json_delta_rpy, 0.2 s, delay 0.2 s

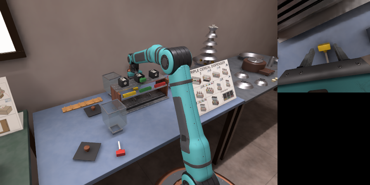R 801 -313 41, -9 4 -99, 41 91 0, 64. Base. Camera -47 526 668, 60 -62 -50, -72 -69 -1

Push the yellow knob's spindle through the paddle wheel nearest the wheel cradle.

{"arm": {"position": {"x": -0.3, "y": -0.4, "z": -3.5}}}
